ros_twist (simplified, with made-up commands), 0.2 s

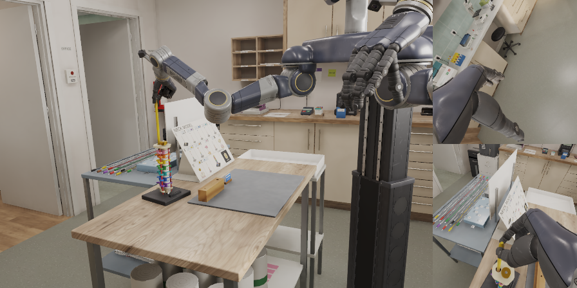R 486 -628 428, 33 -40 -86, -76 -65 1, 1, tips 15 34 124, 16 56 126, 6 44 65, -10 42 57, -22 41 52. L 363 379 499, 0 0 -100, -100 0 0, 96, tips 15 12 123, 21 -106 124, 4 -106 125, -13 -107 122, -28 -104 102. Base. Camera 831 805 565, -38 -90 -23, -92 40 -4

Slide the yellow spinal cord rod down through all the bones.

right_twist: {linear: {x: 0.002, y: 0.000, z: -0.139}, angular: {x: 0.00, y: 0.00, z: 0.00}}
right_gripper: {position: 0.000}
right_thumb: {thumb_x: 0.000, thumb_y: 0.000, thumb_z: 0.000}
right_index: {index_x: 0.000, index_y: 0.000, index_z: 0.000}
right_middle: {middle_x: 0.000, middle_y: 0.000, middle_z: 0.000}
right_ring: {ring_x: 0.000, ring_y: 0.000, ring_z: 0.000}
right_little: {little_x: 0.000, little_y: 0.000, little_z: 0.000}
left_twist: {linear: {x: 0.000, y: 0.000, z: 0.000}, angular: {x: 0.00, y: 0.00, z: 0.00}}
left_gripper: {position: 0.096}
left_thumb: {thumb_x: 0.000, thumb_y: 0.000, thumb_z: 0.000}
left_index: {index_x: 0.000, index_y: 0.000, index_z: 0.000}
left_middle: {middle_x: 0.000, middle_y: 0.000, middle_z: 0.000}
left_ring: {ring_x: 0.000, ring_y: 0.000, ring_z: 0.000}
left_little: {little_x: 0.000, little_y: 0.000, little_z: 0.000}
cmd_vel: {linear: {x: 0.000, y: 0.000}, angular: {z: 0.00}}
